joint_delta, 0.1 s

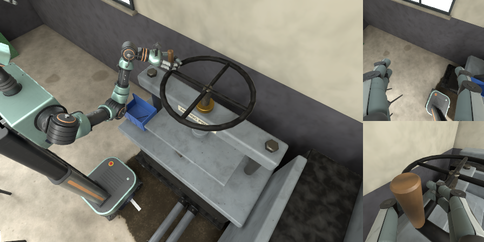R joints 47 -12 106 -55 -88 108, 643 -345 572, 64 -69 -34, -73 -68 -1, 12, tips 0 -16 146, 12 14 147, -12 14 146. L joints 53 126 113 -67 97 -55, 302 487 742, 57 29 -77, 41 -91 -4, 126, tips 0 75 145, 12 -74 147, -12 -74 147. Torso joints 892. Camera 65 -825 1247, 41 33 -85, 62 -78 0

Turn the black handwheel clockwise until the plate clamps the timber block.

R509508477515513512506t500495500i500505500m500505501 L498501500500499500500
